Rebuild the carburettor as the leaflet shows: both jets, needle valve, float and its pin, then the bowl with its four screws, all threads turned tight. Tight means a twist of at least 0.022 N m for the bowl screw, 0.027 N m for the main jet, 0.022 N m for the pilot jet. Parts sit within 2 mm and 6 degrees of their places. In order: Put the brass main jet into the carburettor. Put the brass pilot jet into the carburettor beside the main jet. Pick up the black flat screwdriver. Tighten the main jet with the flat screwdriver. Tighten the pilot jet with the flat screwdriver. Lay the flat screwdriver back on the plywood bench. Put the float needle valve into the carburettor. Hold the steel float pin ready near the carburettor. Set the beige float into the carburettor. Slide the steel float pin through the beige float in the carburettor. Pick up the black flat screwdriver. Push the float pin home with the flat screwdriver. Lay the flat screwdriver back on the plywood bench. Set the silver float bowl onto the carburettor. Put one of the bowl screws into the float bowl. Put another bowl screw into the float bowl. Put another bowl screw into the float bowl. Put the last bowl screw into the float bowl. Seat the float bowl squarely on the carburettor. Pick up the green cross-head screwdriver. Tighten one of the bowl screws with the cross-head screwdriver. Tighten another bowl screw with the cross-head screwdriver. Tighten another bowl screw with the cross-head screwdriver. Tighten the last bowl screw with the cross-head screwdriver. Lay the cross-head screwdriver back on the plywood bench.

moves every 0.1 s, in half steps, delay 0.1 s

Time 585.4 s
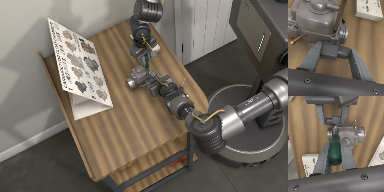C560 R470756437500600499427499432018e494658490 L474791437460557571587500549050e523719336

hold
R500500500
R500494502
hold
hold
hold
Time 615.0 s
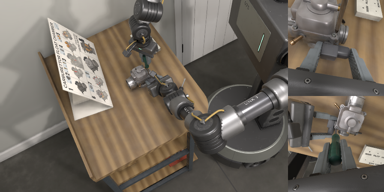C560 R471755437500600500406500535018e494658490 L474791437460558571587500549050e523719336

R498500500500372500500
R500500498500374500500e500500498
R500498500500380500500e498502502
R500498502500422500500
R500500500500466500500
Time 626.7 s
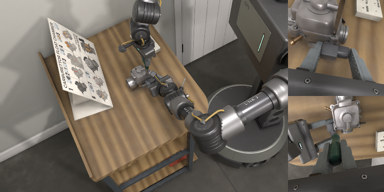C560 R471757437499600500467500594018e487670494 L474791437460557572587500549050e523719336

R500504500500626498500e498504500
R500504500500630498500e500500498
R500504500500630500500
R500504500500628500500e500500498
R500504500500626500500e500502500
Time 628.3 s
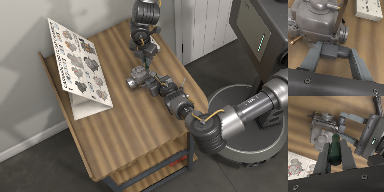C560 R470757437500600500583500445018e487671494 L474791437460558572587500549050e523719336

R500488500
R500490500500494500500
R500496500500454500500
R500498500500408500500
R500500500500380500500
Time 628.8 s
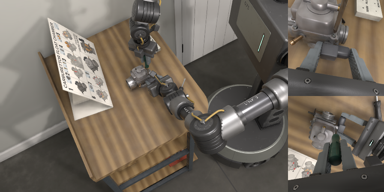C560 R470756437500600500592500461018e487670494 L474791437460558572587500549050e523719336

R502498500500376500500
R502500500500374500500e513476496
R502500500500372500500
R500498502500374500500
R500498500500374500500e514476492
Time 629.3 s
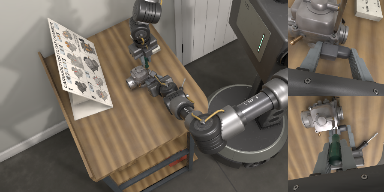C560 R471756437500600500572500569018e490664492 L474791437460558572587500549050e523719336

R500498500500374500500
R502500500500372500500e518472489
R500500502500372500500
R500500502500374500500e507490497
R500498500500374500500
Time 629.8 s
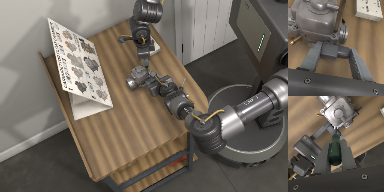C560 R471756437500600500474500597018e494659490 L474791437460558571587500549050e523719337

R500500500498372500500e499500504
R500498500500372500500e500500502
R500500502500374500500e497504504
R500500500500374500500e500500500
R500500500500374500500e500500500
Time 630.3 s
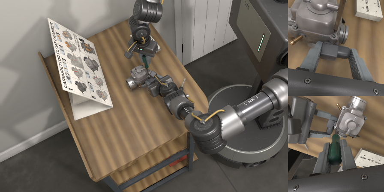C560 R470756437500600500403500523018e494659490 L474791437460558572587500549050e523719336

R500498500500374500500e498502502
R500498500500374500500
R500500500500374500500e503496496
R500500500500382500500e498504502
R500500500500420500500
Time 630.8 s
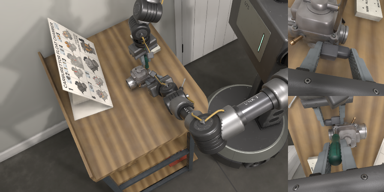C560 R470756437500600500425500433018e494658490 L474791437460558572587500549050e523719336

hold
R502500500500492500500
hold
R500502500
R500502500
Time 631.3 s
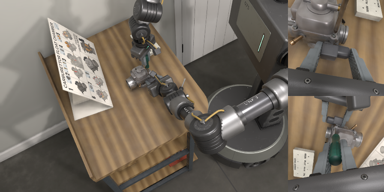C560 R471756437500600500444500417018e493659491 L474791437460558572587500549050e523719337

R500506500
R500508500
R500508500
hold
hold
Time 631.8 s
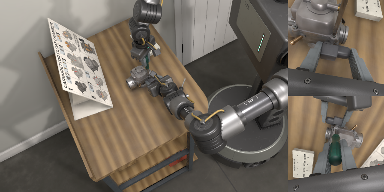C560 R470757437500600500444500417018e493660490 L474791437460558572587500549050e523719336

R500502500500548500500
R500504500500594500500
R500504500500624500500
R500504502500626500500
R500504502500630500500
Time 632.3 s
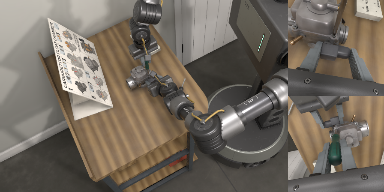C560 R471758437500600500407500463018e491663491 L474791437460557572587500549050e523719336

R500504502500630500500
R502504500500628500500
R502504500500626500500
R500504500500628500500e491518504
R500504500500628500500e498504502
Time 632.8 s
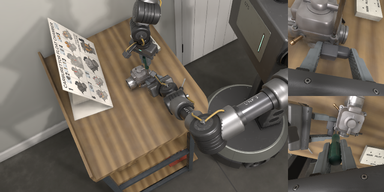C560 R471758437500600500431500572018e487670494 L474791437460557572587500549050e523719336

R500504500500628500500
R502504500500628500500e500500500
R500504500500628500500e500500502
R500504500500628500500e502496498
R500504500500630500500e498504500
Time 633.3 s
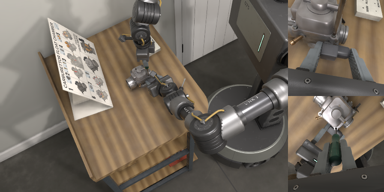C560 R471758437500600500530500595018e487670494 L474791437460558572587500549050e523719337

R500504500500628500500e502498500
R500502500498628500500
R500502500500628500500e500500500
R500502500500630500500e500500500
R500502500500628500500e500500500
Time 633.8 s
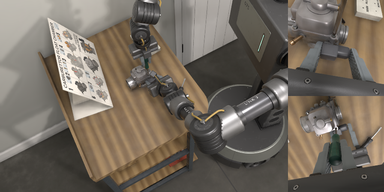C560 R470758437500600500598500519018e487670494 L474791437460558572587500549050e523719336

R500502500500626500500e500502502
R500502500498618500500
R500502500498580500500
R500502500500536500500e498504502
hold
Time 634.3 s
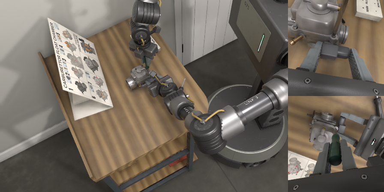C560 R471758437500600500583500444018e486671494 L474791437460558572587500549050e523719336

hold
R500496500
R500490500
R500488500
R500490500500492500500
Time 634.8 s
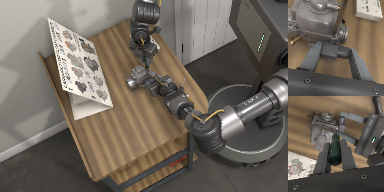C560 R470757437500600500583500444018e487670494 L474791437460558572587500549050e523719336

R500496500500452500500
R500498500500406500500
R502500500500380500500
R502498500500376500500
R502500500500374500500
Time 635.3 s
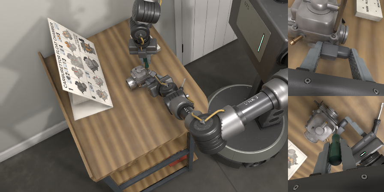C560 R471756437500600500599500512018e488667494 L474791437460558572587500549050e523719337

R500500500500372500500
R500498500500374500500e516474493
R500498502500374500500
R500498502500374500500
R502500500500372500500e516474489
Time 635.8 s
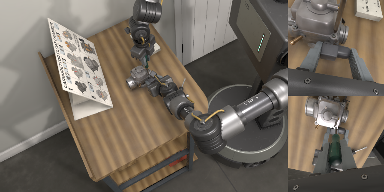C560 R471756437500600500537500593018e492662492 L474791437460558571587500549050e523719337

R500500500500372500500
R500500500500372500500e509488496
R500498500500374500500e500500502
R500500502498374500500
R500500502500374500500e500498502
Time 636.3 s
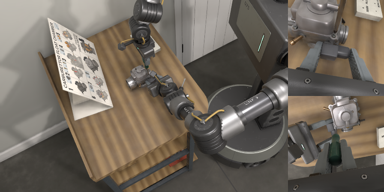C560 R470756437500600500436500577018e493659490 L473791437460558572587500549050e523719336

R502500500500372500500e500500500
R500498500500372500500e500502500
R500498500500372500500e502498500
R500500500500374500500e498502502
R500500500500374500500
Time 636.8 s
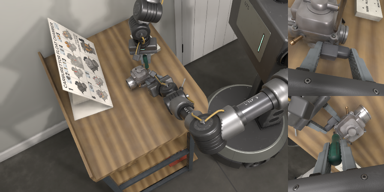C560 R471756437500600500402500480018e494659490 L474791437460558572587500549050e523719336

R500500500500374500500e503496496
R500498500500382500500e498504502
R500500500500422500500
R500500502500466500500
R500500500500492500500
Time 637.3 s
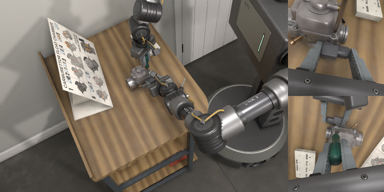C560 R470756437500600500443500418018e493659491 L474791437460558572587500549050e523719337

hold
R500502500
R500504500
R500506500
R500508500
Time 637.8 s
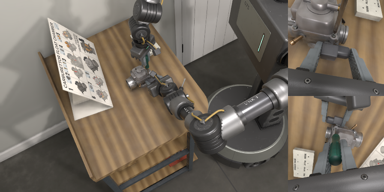C560 R470757437500600500444500417018e493659490 L474791437460558572587500549050e523719336

hold
hold
hold
R500502500500548500500
R500502500500596500500
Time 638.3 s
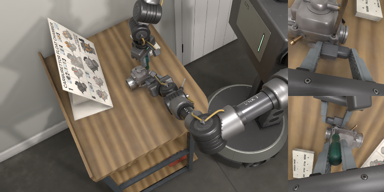C560 R470758437500600500443500418018e493660490 L474791437460558572587500549050e523719337

R500502500500626500500
R502502500500626500500
R502502500500630500500
R502502500500630500500
R500502500500630500500
